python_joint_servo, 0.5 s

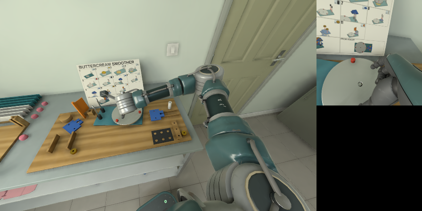R joints 91 40 -103 115 42 -83 132, 574 -80 90, 27 26 -93, 74 -67 2, 65, tips 15 -7 124, 15 101 125, 6 44 74, -10 40 66, -21 39 59. Torso joints 708. Base. Head -29 46. Camera 125 -42 550, 61 -33 -72, -48 -88 0
arm.servo_j([1.595, 0.694, -1.801, 2.004, 0.729, -1.444, 2.306])
arm.gripper.move(0.065)
arm.move_thumb(0.015, -0.007, 0.124)
arm.move_index(0.015, 0.101, 0.125)
arm.move_middle(0.006, 0.044, 0.074)
arm.move_ring(-0.010, 0.040, 0.066)
arm.move_little(-0.021, 0.039, 0.059)
torso.move(0.708)
base.move(0.000, 0.000, 0.000)
head.move(-0.501, 0.801)

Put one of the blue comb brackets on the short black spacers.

arm.servo_j([1.600, 1.238, -1.834, 2.189, 0.738, -0.986, 1.773])
arm.move_little(-0.021, 0.039, 0.058)
head.move(-0.499, 0.801)
